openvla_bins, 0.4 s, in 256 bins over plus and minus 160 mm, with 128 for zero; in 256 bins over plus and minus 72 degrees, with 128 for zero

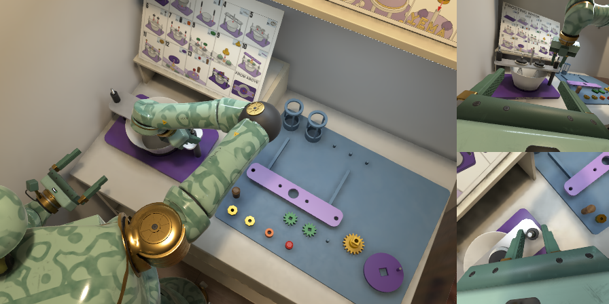R -103 -50 1204, 44 16 88, 51 77 -40, 34. L -384 40 1164, 69 -67 25, 72 62 -33, 110. Base. Camera 2025, -4 -44 -90

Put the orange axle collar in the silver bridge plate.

128 115 100 126 124 126 80 128 128 128 128 128 128 255 128 128 128
